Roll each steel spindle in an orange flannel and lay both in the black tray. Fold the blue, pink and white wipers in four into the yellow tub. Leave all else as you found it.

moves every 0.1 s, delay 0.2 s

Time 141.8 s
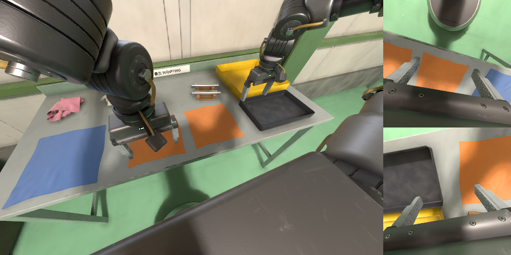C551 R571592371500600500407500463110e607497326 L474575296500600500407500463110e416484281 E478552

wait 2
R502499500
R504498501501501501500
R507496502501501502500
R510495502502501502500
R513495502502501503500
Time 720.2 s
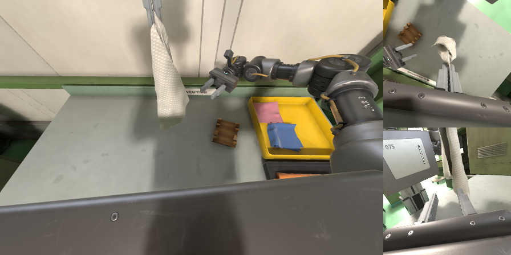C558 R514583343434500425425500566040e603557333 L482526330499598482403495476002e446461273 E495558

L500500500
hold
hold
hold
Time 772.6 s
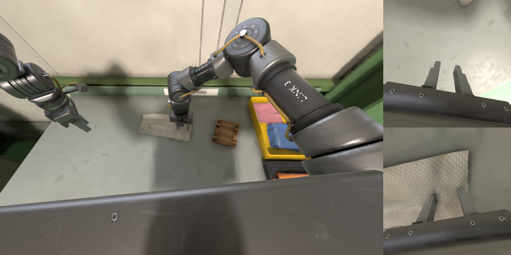C558 R488649346501600500599499485044e536541337 L395607322500600500561500421029e356519280 E495558

R505502500
R504502499500500500494
R505502499
R504502499500500501494
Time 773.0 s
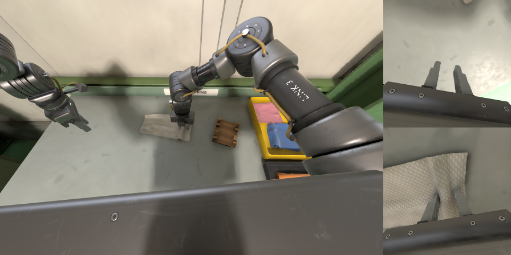C558 R490649346500600500599500485032e538541338 L395607322500600500561500421029e356519280 E495558

R504502500
R504502500500500500494
R505502500
R505503500500500500495
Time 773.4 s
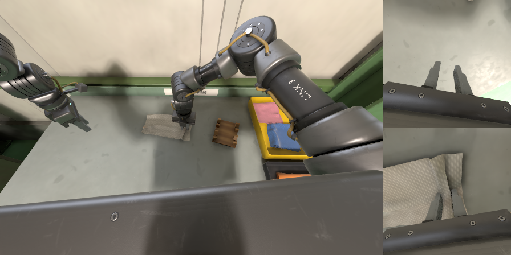C558 R491649346500600500599500485020e539541338 L395607322500600500561500421029e356519280 E495558

R505502499
R505502499500500500494
R504503500500500500494
R503502500500500500495
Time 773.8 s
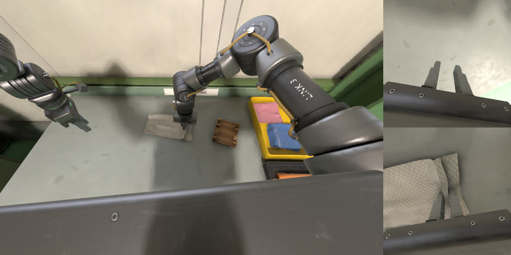C558 R493649345500600500599500485012e541540339 L395607322501600500561500421029e356519280 E495558

R502502500500500500495
R501503500500500500495
hold
hold
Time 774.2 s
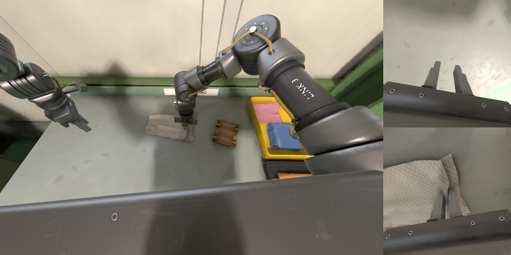C558 R494649345500600501599500485009e542540339 L395607322500600500561500421029e356519280 E495558

R500498500
R500494500499500500500
R498488500
R497483500
R496481501
R495482501
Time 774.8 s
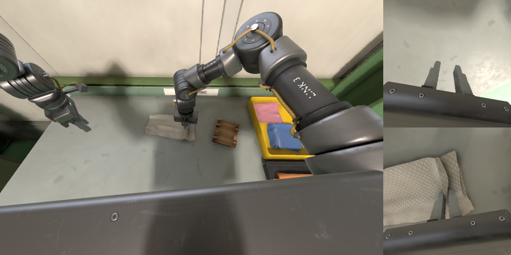C558 R493646345500600500599500485009e542539338 L395607322500600500561500421029e356519280 E495558

R494482501
R493482501
R492483501
R492483501
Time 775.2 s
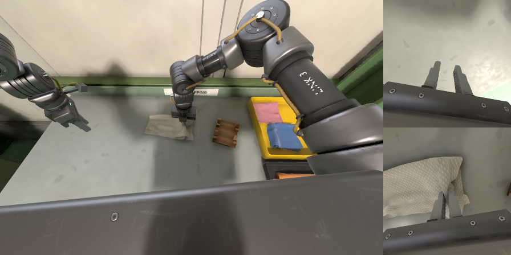C558 R491639346500600500599500485009e541533338 L395607322500600500561500421029e356519280 E495558

R493484501
R494486501
R495490501
R497493500
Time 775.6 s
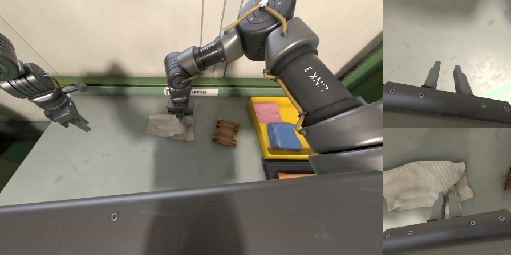C558 R488632346500600500599500485009e540529337 L395607322500600500561500421029e356519280 E495558

R498496500
hold
hold
hold
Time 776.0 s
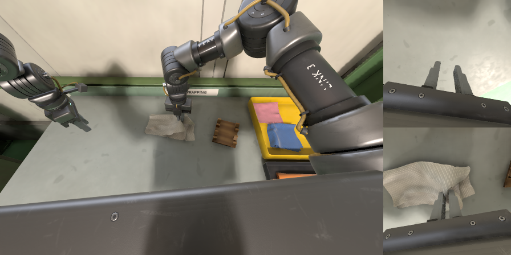C558 R486628346500600500599500485009e539527336 L395607322500600500561500421029e356519280 E495558

hold
hold
hold
hold
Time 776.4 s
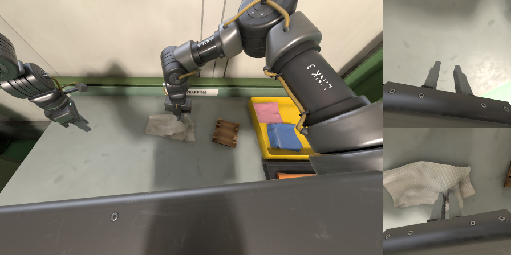C558 R486628346500600500599500485009e539527336 L395607322500600500561500421029e356519280 E495558

R503503500
R505507499
R507511499
R509514499
